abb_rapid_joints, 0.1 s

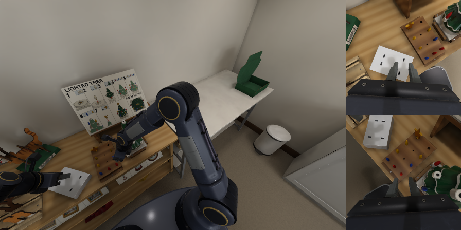R joints -35 47 -3 103 1 17 -34, 441 117 114, 20 43 -88, 90 -43 -1, 28. L joints 44 14 17 116 0 25 -56, 430 357 140, 40 -17 -90, -40 -92 0, 28. Torso joints 525. Base. Camera 46 -31 740, 64 -29 -71, -41 -91 0
T_ROB_R: MoveAbsJ [-35.2,47.2,-2.5,103.4,1.3,16.6,-34.1], vmax, fine, tool0;
T_ROB_R: g_MoveTo 28.4;
T_ROB_L: MoveAbsJ [44.3,14.4,16.7,116.0,-0.4,25.0,-56.2], vmax, fine, tool0;
T_ROB_L: g_MoveTo 28.5;
Set_torso [524.5];
Set_base [0.0,0.0,0.0];

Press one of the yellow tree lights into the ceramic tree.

T_ROB_R: MoveAbsJ [-36.8,55.3,-0.8,94.1,0.8,18.5,-34.1], vmax, fine, tool0;
T_ROB_L: MoveAbsJ [49.0,11.5,15.1,117.6,3.4,23.5,-56.5], vmax, fine, tool0;
